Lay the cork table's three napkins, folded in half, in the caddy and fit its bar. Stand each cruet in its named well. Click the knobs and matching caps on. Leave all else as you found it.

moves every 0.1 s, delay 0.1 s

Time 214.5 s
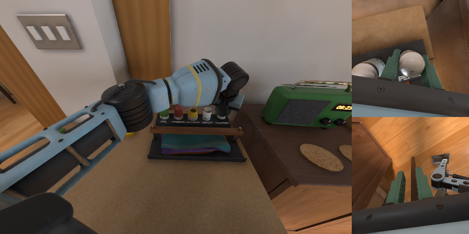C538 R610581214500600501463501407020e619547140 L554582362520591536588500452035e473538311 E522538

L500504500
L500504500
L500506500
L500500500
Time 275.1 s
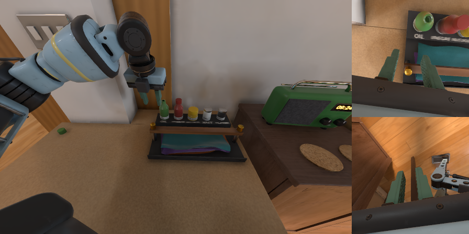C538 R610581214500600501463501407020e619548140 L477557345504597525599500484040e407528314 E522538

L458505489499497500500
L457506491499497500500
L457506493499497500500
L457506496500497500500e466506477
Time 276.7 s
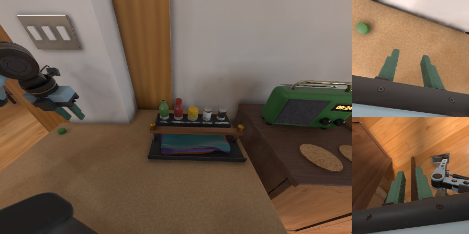C538 R610581214500600501463501407020e619548140 L403570340499597524600499505040e359541271 E522538

L459515502500497501500e491505479
L461518504500498501500e494506483
L464521507500498500500
L469521507500498500500
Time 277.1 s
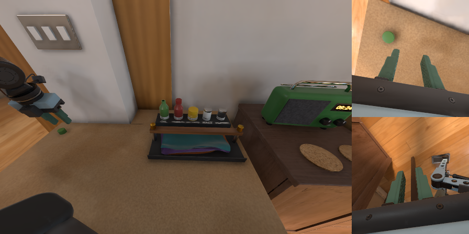C538 R610581214500600501463501407020e619548140 L386577342498597524600500508040e355542261 E522538

L475518506
L482513504
L488509502500499500500
L494504501
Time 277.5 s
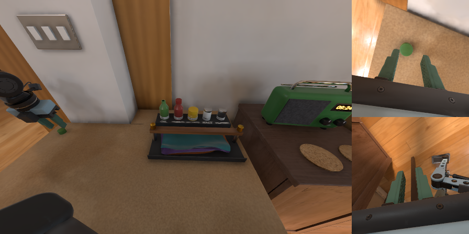C538 R610581214500600501463501407020e619548140 L375584344498597524600500510040e354543258 E522538

hold
L500500501
hold
hold
L500503501
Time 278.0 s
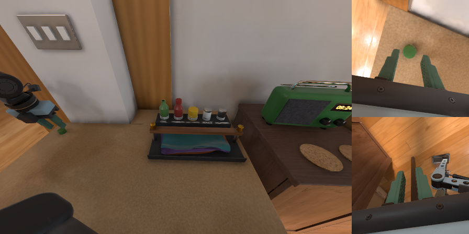C538 R610581214500600501463501407020e619548140 L374585344498597524599500510040e354543258 E522538

L500507501
L500511502
L499514503
L499513504
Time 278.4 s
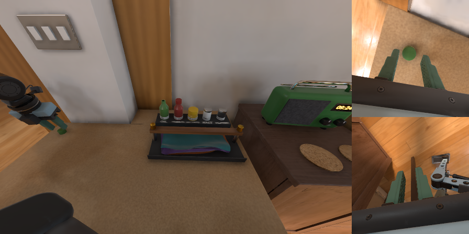C538 R610581214500600501463501407020e619548140 L374587345498597524599500510040e354543258 E522538

L499511503
L499508501
L499505501
L500502501
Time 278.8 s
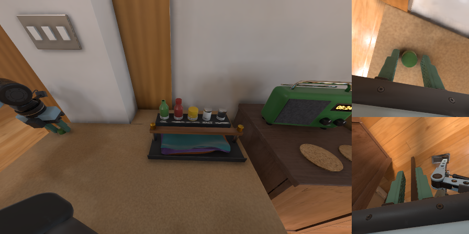C538 R610581214500600501463501407020e619548140 L374592346498597524599500510040e355543259 E522538

hold
hold
hold
L500500500500500500460
hold
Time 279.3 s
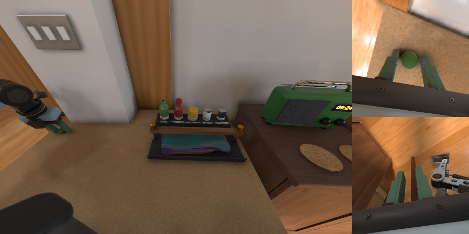C538 R610581214500600501463501407020e619548140 L374593346498597524599500510040e355543259 E522538

hold
hold
hold
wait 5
L500493499
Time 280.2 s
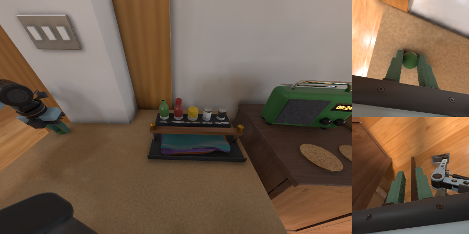C538 R610581214500600501463501407020e619548140 L374593346498597524599500510026e355543259 E522538

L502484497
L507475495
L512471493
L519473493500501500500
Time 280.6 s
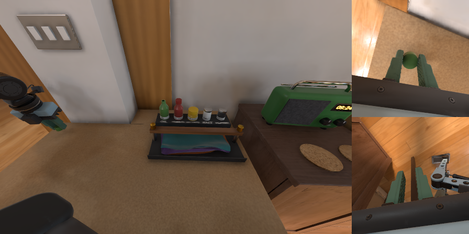C538 R610581214500600501463501407020e619548140 L376585345498597524599500510026e355542258 E522538

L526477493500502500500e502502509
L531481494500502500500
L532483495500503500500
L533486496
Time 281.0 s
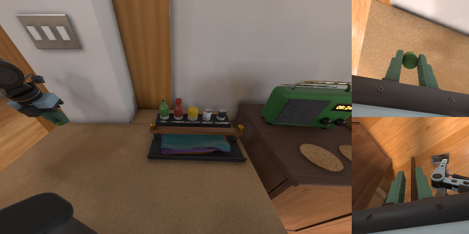C538 R610581214500600501463501407020e619548140 L388575342498597525600500508026e355542261 E522538

L534486497499502500500
L534487498500503500500
L535488499500503500500
L535489499500503500500
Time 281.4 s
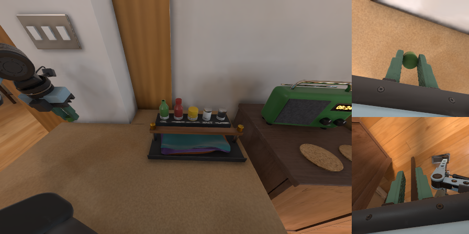C538 R610581214500600501463501407020e619548140 L402569341499597525600500504026e358541268 E522538

L535490499500503500500
L535490499500503500500
L535490499
L536491499500502500500e515493525
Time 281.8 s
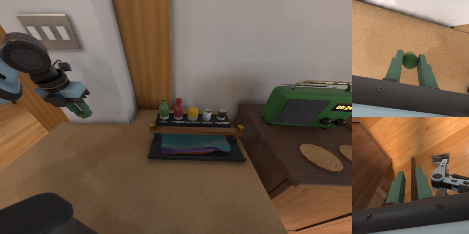C538 R610581214500600501463501407020e619548140 L418565340500597524600500500026e363539278 E522538

L536492500500503500500
L536493500500503500500
Re501500500 L536494499500503499500e519492523
L537493499500503499500e520491523
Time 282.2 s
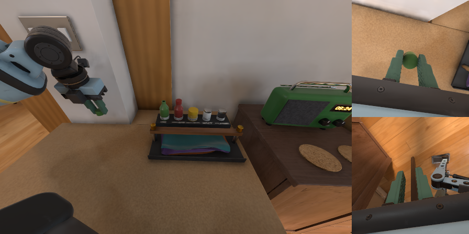C538 R610582214500600501463500407020e619548140 L434562340501597524600500496026e370538289 E522538

Re501501500 L537493500500503500500e523491523
L536495502500503500500
L536495504500503500500
L536495505500503500500
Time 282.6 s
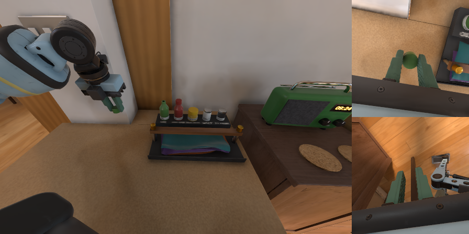C538 R610582214500600501463501407020e619548140 L449560340502597524600500491026e380534299 E522538

L536495507500503500500
L535496510501503499500
Re501500500 L535496512e530492516
L534497513500502500500e531492516
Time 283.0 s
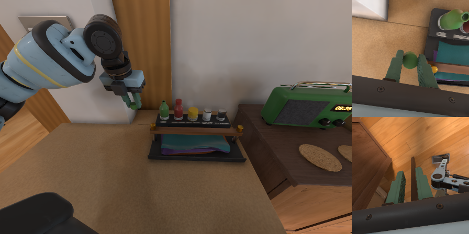C538 R610582214500600501463501407020e619548140 L465558344503597524599500487026e393532308 E522538

L534497515500503500500e532494515
L531499519e530496513
L528500524501502500500e529496510
L523501528e528497509
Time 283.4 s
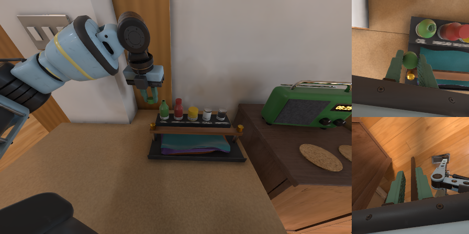C538 R610582214500600501463501407020e619548140 L479556351504597523599500484026e406529314 E522538

L520502529e526499507
L515506525500501499500e519502505
L509510519
L504512510
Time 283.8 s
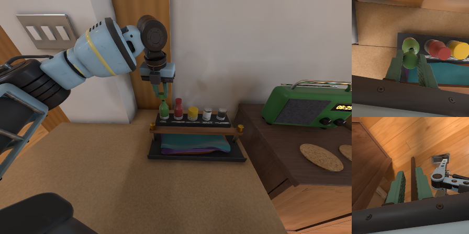C538 R610581214500600501463501407020e619548140 L487558362504597523598500483026e418528317 E522538

L501510503
L500506500
hold
hold
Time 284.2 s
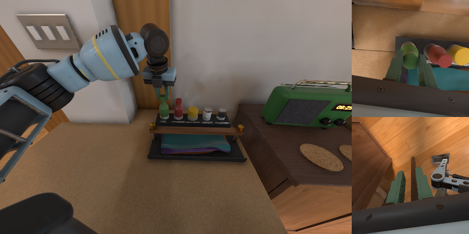C538 R610581214500600501463501407020e619548140 L487562364505597524598500482026e419530318 E522538

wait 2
L500502500
L501503500
L501503500
L500503500
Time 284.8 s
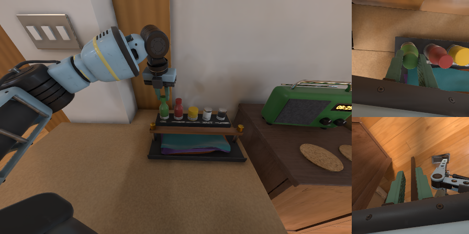C538 R610581214500600501463501407020e619548140 L488562364505597524598500483026e419530318 E522538

L500503500
L500503500
L500503500
L500503500
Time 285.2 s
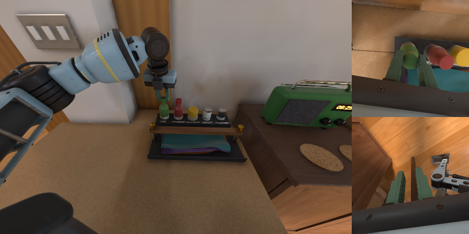C538 R610581214500600501463501407020e619548140 L488564364505597524598500482026e419531318 E522538

L500503500
L500503499
L500503500
L500503500
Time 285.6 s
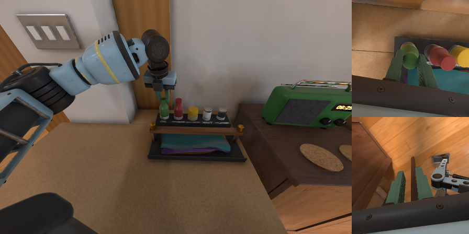C538 R610581214500600501463501407020e619548140 L488565364505597524598500483026e418532318 E522538

L500504500
L500505500
L500500500
hold
hold
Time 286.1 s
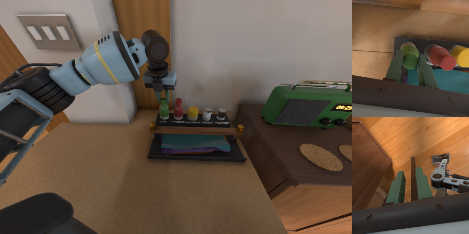C538 R610581214500600501463501407020e619548140 L488565364505597524598500483026e418532318 E522538

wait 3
L500501500
L500502500
L500503500
L500505501
L500506501
L500507501
L500508501
